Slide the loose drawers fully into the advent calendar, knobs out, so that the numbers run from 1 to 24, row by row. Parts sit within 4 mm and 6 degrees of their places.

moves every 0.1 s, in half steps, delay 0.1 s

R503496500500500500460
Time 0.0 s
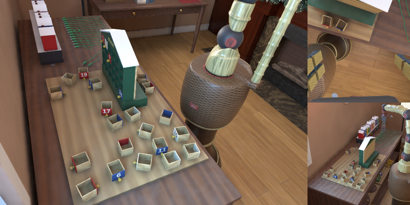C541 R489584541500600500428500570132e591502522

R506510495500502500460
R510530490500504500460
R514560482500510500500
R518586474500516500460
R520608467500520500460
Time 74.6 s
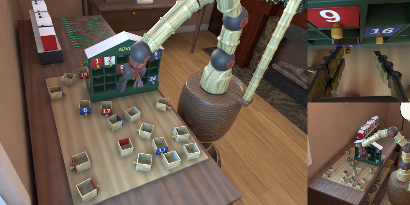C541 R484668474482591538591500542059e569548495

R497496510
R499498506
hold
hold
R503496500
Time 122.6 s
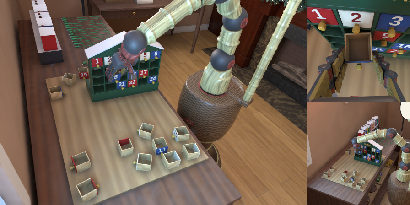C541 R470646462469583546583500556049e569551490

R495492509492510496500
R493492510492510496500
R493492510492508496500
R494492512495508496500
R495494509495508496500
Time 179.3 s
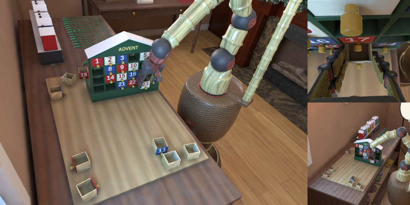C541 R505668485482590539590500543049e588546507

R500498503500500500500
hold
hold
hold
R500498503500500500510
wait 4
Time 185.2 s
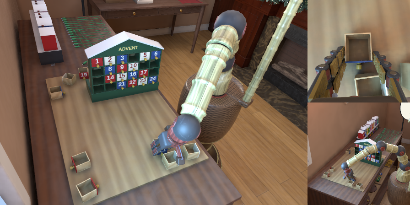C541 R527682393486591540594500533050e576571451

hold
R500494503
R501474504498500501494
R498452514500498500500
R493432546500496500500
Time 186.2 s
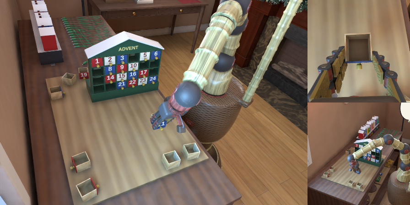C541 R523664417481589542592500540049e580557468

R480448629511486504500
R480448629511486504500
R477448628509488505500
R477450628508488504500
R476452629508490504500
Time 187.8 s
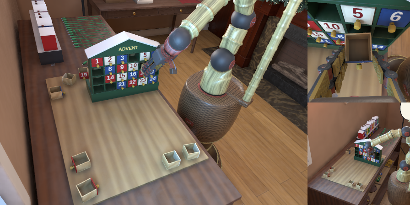C541 R510645478468583547583500556049e599541511

R494498512
R495498514
R500502513
R503504510500502500500
R502500509497504500500
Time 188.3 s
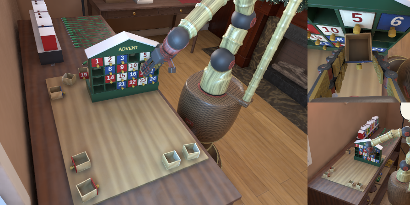C541 R509646480469583547583500556049e599541512

R496496508495506496500
R493494510494508495500
R491494512494508495500
R491494512493508498500
R493494510493508498500
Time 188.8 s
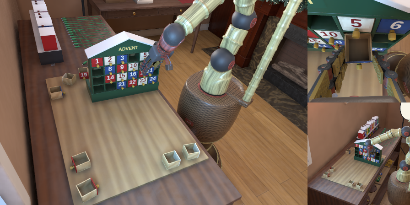C541 R508645482474586545586500551049e598541512

R493494510493508498500
R493494510495508496500
R493494510495506496500
R493494510493506498500
R493494510493506498500
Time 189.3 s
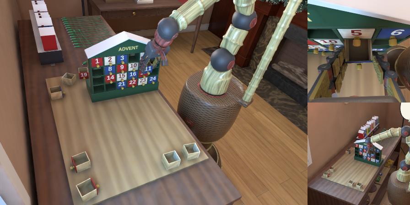C541 R506644484479589541589500546049e597541512

R495494509493506498500
R496494505496504498500
hold
hold
hold
hold
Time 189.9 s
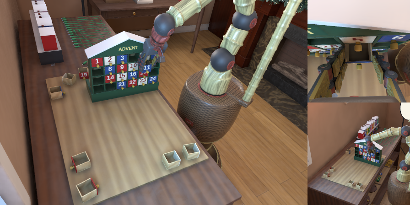C541 R505643485482590539590500543049e597541512

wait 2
R504498502
hold
R501498502
hold
R500498503500502500510
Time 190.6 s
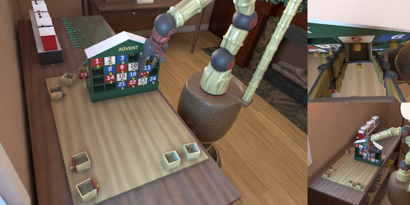C541 R505644485482590539590500543049e597541512

hold
R501496502500500500500
hold
hold
hold
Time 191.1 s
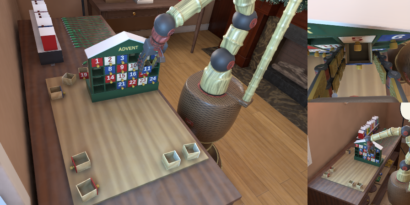C541 R505643485482590539591500542059e597541512

R503498500
R510498487
R517498469
R522498456
R523498455
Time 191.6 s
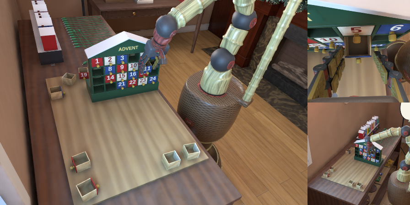C541 R507644481482590539591500542059e597541512

R524498472
R524498495
R521498517
R515498529
R502498539
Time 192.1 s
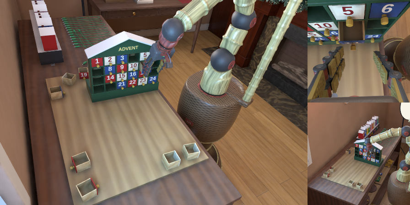C541 R513644478482590539591500542059e598541512

R491498544
R484496542
R487496535
R491496524
R493498518
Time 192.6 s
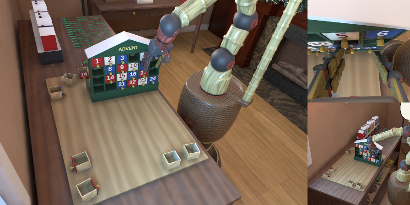C541 R510644487482590539591500542059e601540515

hold
hold
hold
hold
R511498484
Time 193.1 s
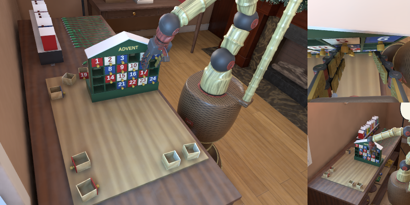C541 R510644488482590539591500542059e601540515

R521498461500498500500
R538504431500488500500
R550512411500476500500
R562522400500464500500
R566528399497456500500
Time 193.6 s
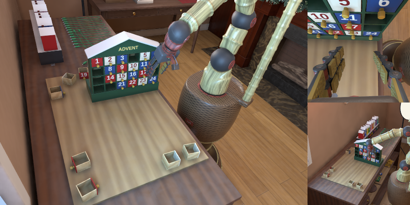C541 R517646473477590537585500552059e601540514

R567530400498450497500
R566530402498446497500
R564530403499444498500
R565532404496442498500
R565530404498440497500
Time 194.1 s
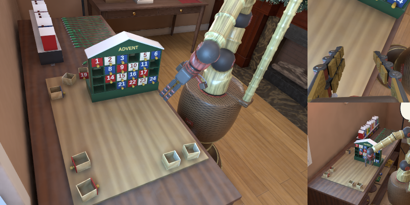C541 R534654447463590524554499584059e603541511

R564528406498440497500
R564530403498442497500
R564530403498442497500
R566530402498444497500
R567530400498448497500
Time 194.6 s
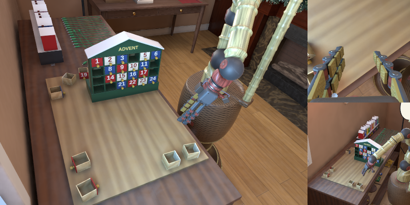C541 R551662422457590503506499600059e603543505

R566532402499452498500
R562528407497458500500
R550522427496470498500
R537514449496482498500
R519506475
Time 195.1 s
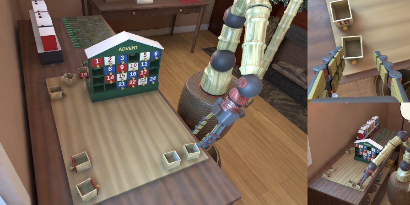C541 R565669399459591489472499596059e604546493

hold
hold
hold
hold
R498498501
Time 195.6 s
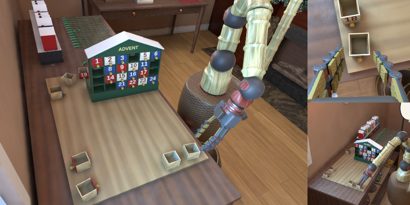C541 R567670397460591487470500595059e604547491

R497496502
hold
hold
hold
hold
R493508500
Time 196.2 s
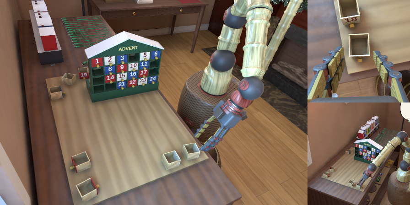C541 R567670397460591487470500595059e604546491

R484520499502498499500
R483538501
R486546501
R492546503
R498534504498500501486
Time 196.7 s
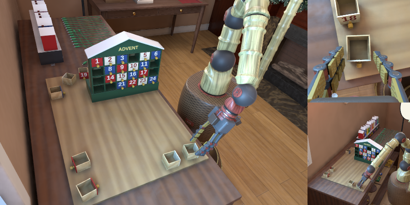C541 R563678396460591488469499595059e602549486

R501518504
R501504502
hold
hold
hold
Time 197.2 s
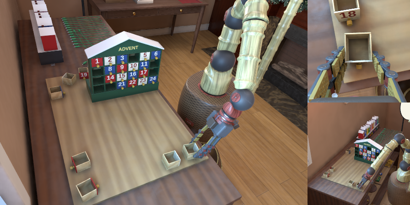C541 R563682396460591487470500595049e602551483

R500494503
R496476505
R490456510500504500494
R458448527500514503500
R425458547500524503500
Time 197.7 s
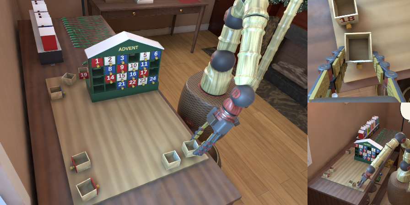C541 R562677397460591488471500596049e602549486

R399474562499534506500
R390486567499540506500
R390492570500546507500
R391494568502548509500
R391494568502550509500
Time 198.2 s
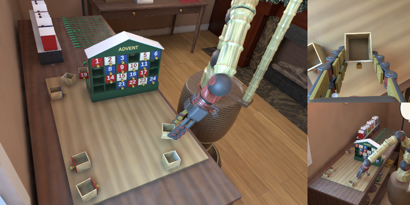C541 R536672413455589502504500600049e597548490

R391494568502550509500
R391494568503552510500
R394492569505552509500
R393492567505552509500
R391492568503550508500
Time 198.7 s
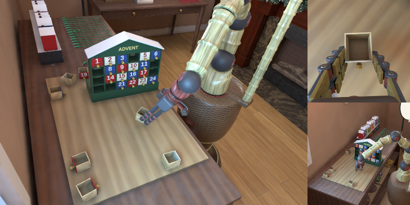C541 R509671429456586524547499588049e587551486

R390494570505548506500
R391494571505544506500
R393494574505540506500
R401494578505534506500
R421494578504524505500
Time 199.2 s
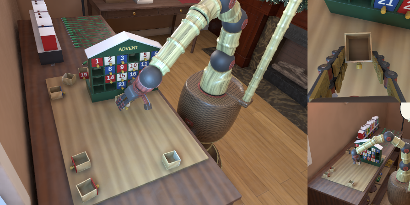C541 R481671447466584543577499563049e570557481

R445496570502514503500
R471496550
R486496528
R497498512
R500498503
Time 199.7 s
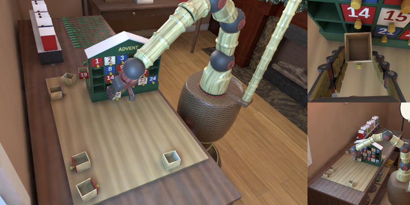C541 R471670460469583547583499556049e563559484

hold
hold
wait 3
R504496502
hold
hold
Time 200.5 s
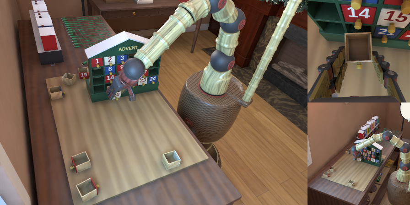C541 R471670460469583547583499556049e563559484

hold
hold
R496498505
R495498509498500501500
R494496512
R497496512497502500500
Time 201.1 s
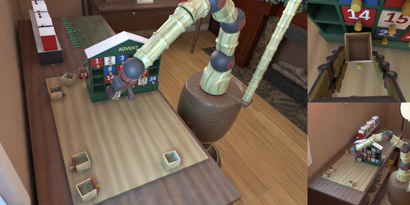C541 R470670461468583547583500556049e563559484

R500500510
R502504509
R500502510499502498500
R497500512495506496500
R493496513492508496500
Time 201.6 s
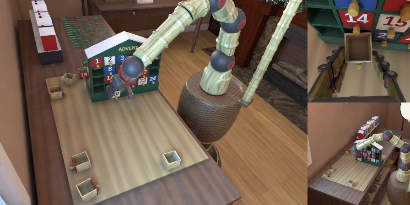C541 R470670462470584546583500555049e562559485

R493496513492508496500
R494496512494508495500
R494496512494508495500
R494494512495508496500
R494494512493508498500
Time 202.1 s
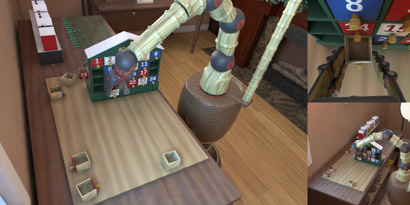C541 R468670464476587542587500549049e560558487

R494494512493508498500
R494494512495506496500
R495494509495506496500
R495494509495506496500
R496494508496506498500
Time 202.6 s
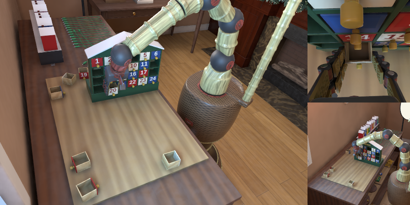C541 R466669467481590539590500544049e558558489

hold
R498496504
hold
R501496502500500500500
hold
hold
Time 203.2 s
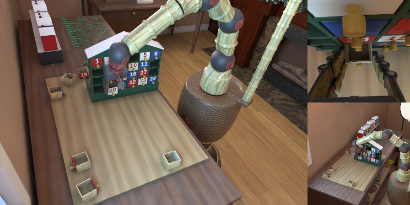C541 R465669467483591538590500543049e557558490

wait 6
R501496502500500500510
hold
hold
hold
hold
hold
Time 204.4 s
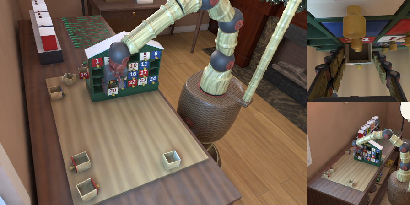C541 R465669467483591537590499543059e557558490

R505498496
R509498483501500502500
R517498469
R521496459
R524496462500502503500
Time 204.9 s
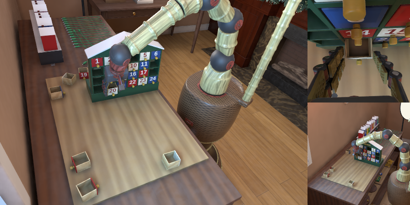C541 R467669464483591538590499543059e558559488

R526496478
R526496501
R520494520
R513496533
R500496540
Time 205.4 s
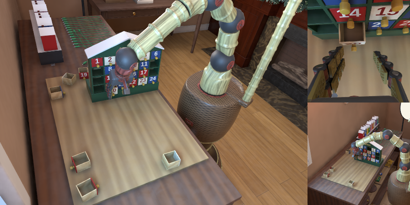C541 R472669460482591538591501542059e561557487

R490498543
R483498541
R486498534
R491496524
R497496515
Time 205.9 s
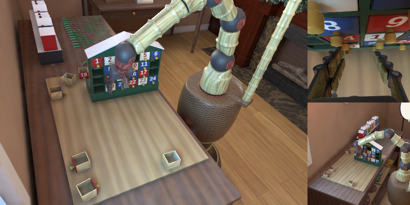C541 R470669469482591538591501542059e561556491

hold
hold
R507496490
R520496467501500502500
R543496432501488502500
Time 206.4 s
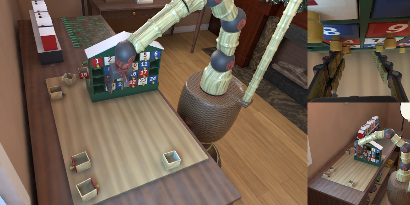C541 R470668469482591537590500543059e562556492

R565498410500474500500
R580496401500460500500
R588494405500452500500
R591492408500446500500
R587494410499442498500
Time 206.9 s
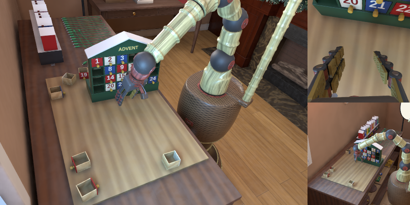C541 R486668448472590532577501564059e572553487

R586496411499440498500
R583496411499438498500
R583494411499436498500
R584494413499436498500
R587496413499438498500
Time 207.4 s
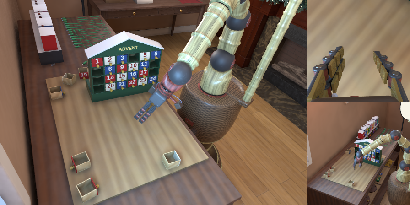C541 R508668425459590515534500594059e586550488

R586496411499440498500
R587496410499440498500
R586494409498444497500
R587498410498450497500
R583502414499456498500
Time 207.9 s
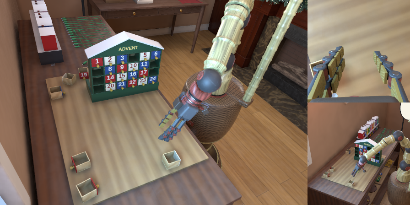C541 R530667402457590493482500598059e594548488

R567508433499468498500
R545512453499480498500
R521508479499490498500
hold
hold
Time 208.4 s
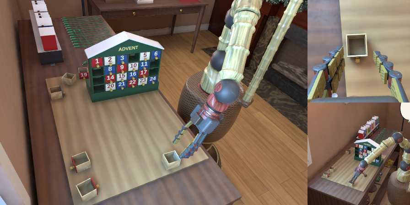C541 R544670386461590483459499591059e596550482

hold
hold
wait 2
R498496504
hold
hold
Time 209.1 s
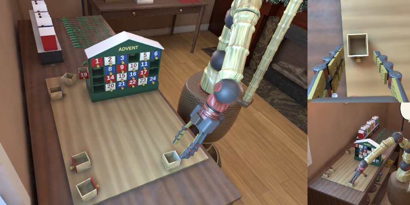C541 R544670386461590482458500591059e596550482

hold
R493508498
R487520493
R485538494502498499500
R489548496
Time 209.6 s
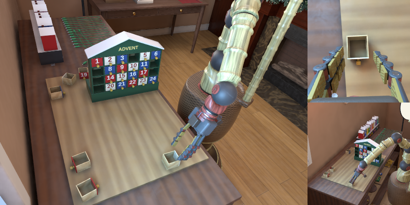C541 R542673385461590482458500591059e595551480

R494546499
R500534503497500500486
R501516502
R501504504
R500498503500500500500
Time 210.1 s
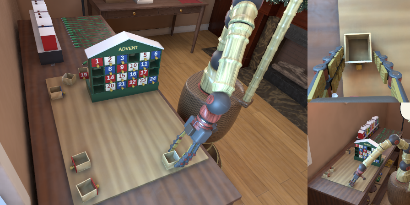C541 R541682384462591482458501591059e593554475

R500498503
hold
R500494503
R499474506500502500494
R499452516500506500500
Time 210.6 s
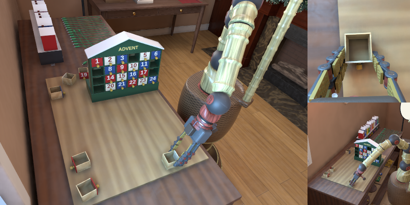C541 R541682384462591482458500591049e593555475

R493440550498518501500
R485446592498532504500
R480456619499544506500
R479466627500552507500
R479474627500558507500
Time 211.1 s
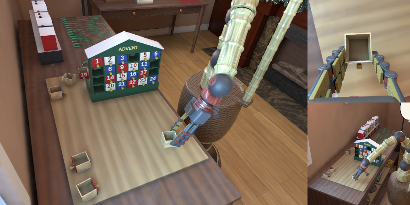C541 R539670403456589490481501598049e597549489

R479476627503562508500
R479476627503564508500
R480476629503564508500
R480476629503564508500
R480474629505562506500
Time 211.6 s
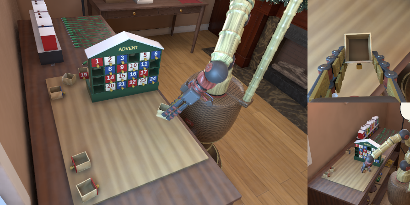C541 R534664435453587516533501594049e600546502

R482474627506560505500
R481474630508558507500
R478476633506554505500
R474478631506548505500
R472482615505536504500
